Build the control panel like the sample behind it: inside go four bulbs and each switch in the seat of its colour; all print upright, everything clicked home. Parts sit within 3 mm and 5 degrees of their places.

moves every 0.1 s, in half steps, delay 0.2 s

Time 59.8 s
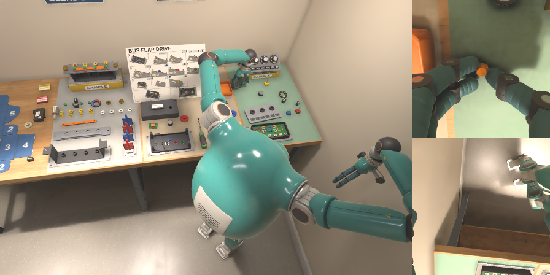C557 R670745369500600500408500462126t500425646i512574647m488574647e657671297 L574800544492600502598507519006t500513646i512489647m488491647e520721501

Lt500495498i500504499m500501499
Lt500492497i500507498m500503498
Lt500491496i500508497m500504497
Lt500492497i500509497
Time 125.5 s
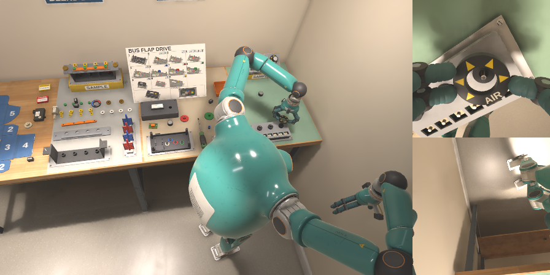C557 R661745336500600500400500491126t500425646i512574647m488574647e628670272 L628786470501600501591499458046t500533631i512470630m488470630e563714506

hold
hold
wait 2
L500500503
hold
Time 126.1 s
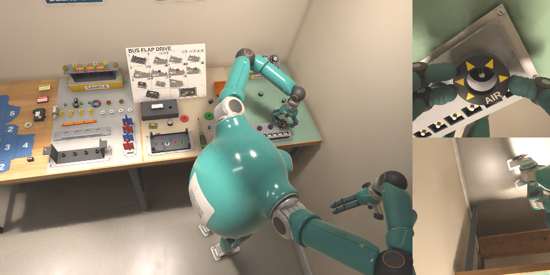C557 R661745336500600500400500491126t500425646i512574647m488574647e628670272 L627789468501600500591499458046t500533631i512470630m488470630e564716506

hold
hold
L501512498e506498500
L500522497499500502500
L498520499
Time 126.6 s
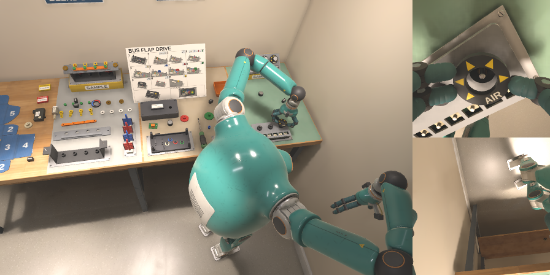C557 R661745336500600500400500491126t500425646i512574647m488574647e628670272 L627789468501600500591499458046t500533631i512470630m488470630e564716506

L500512500
L500512500
L500510500
L500506500
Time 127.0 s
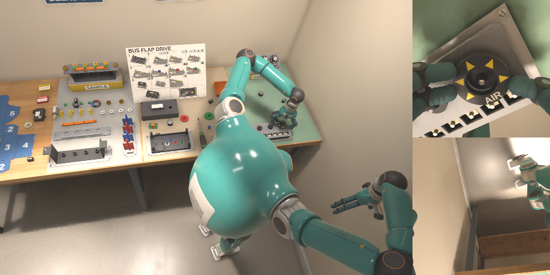C557 R661745336500600500400500491126t500425646i512574647m488574647e628671271 L627793468500600500591499458046t500533631i512470630m488470630e565717506

hold
hold
L500500500
hold
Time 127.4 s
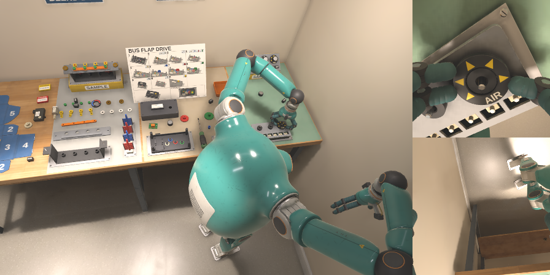C557 R661745336500600500400500491126t500425646i512574647m488574647e628671272 L627794468500600500591499458046t500533631i512470630m488470630e565718506

L500502500
L500504500i500502500m500501500
L500504500t500499500i500501500
Lt500501501i500499500m500499500
Lt500503503i500498500m500498500
Lt500503504i500497501m500497501
